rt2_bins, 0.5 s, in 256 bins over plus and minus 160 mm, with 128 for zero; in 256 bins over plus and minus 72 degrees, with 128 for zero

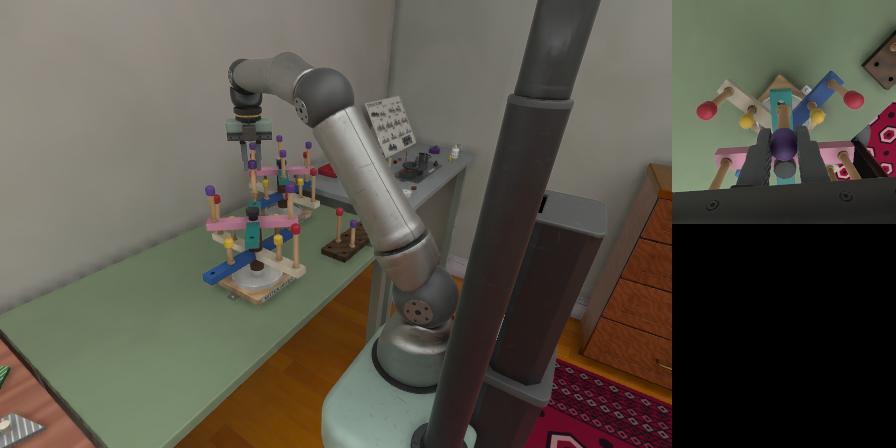R 589 -128 307, -2 0 -100, -70 -71 1, 21. Base. Camera -98 526 618, 48 -75 -46, -83 -55 4

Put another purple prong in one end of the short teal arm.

0 130 131 123 128 128 128 254 128 128 128
